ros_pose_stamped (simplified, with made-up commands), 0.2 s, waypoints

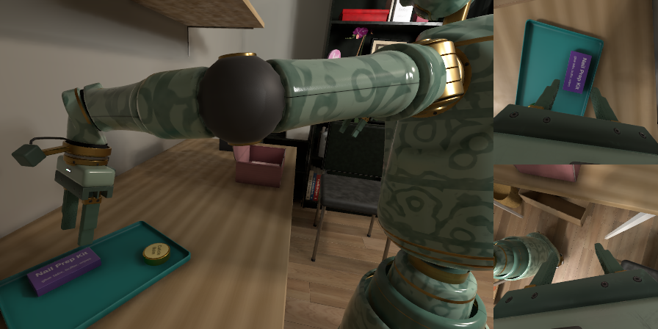R 408 -295 909, 23 41 -88, 87 -50 -1, 70. L 456 664 839, -5 26 -96, 99 14 -1, 59. Base. Camera -10 732 1109, 65 -68 -34, -71 -70 5
right_pose: {position: {x: 0.4085, y: -0.2953, z: 0.9091}, orientation: {x: -0.840, y: -0.486, z: -0.208, w: 0.126}}
right_gripper: {position: 0.0701}
left_pose: {position: {x: 0.4557, y: 0.6642, z: 0.8393}, orientation: {x: -0.651, y: -0.747, z: -0.085, w: 0.104}}
left_gripper: {position: 0.0594}
base: {forward: 0.0000, left: 0.0000, turn_left: 0.000}

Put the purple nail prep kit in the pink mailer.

right_pose: {position: {x: 0.4085, y: -0.2944, z: 0.9092}, orientation: {x: -0.840, y: -0.486, z: -0.207, w: 0.126}}
left_pose: {position: {x: 0.4531, y: 0.6934, z: 0.7824}, orientation: {x: -0.654, y: -0.745, z: -0.085, w: 0.103}}
base: {forward: 0.0000, left: 0.0004, turn_left: -0.001}
